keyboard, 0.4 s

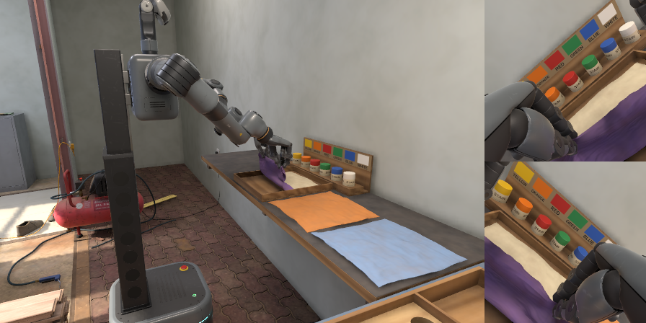R 151 303 1135, 17 98 6, 90 -18 41, 0, tips 16 37 125, 24 51 125, 6 50 125, -14 43 56. L 97 302 1300, 19 98 5, -94 20 -28, 0, tips 16 -39 125, 24 -52 125, 6 -51 124, -14 -43 56. Base. Camera 1218, 0 25 97, 100 1 0

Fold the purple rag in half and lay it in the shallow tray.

R> d23 r15 w7 i1 e1 l2 L> d25 r9 w8 i1 e1 l1
